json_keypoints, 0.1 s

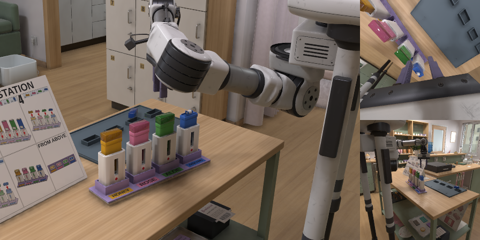R 604 -3 226, 0 0 -100, 73 -68 0, 41. Base. Camera 18 1185 702, 37 -84 -39, -91 -42 5
{"arm": {"points": [604.7, -2.4, 345.6, 582.0, 17.9, 225.6, 626.8, -23.5, 225.6]}, "base": [0.0, 0.0, 0.000]}

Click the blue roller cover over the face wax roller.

{"arm": {"points": [641.6, -42.2, 331.4, 626.7, -15.6, 211.4, 655.6, -69.4, 211.5]}}
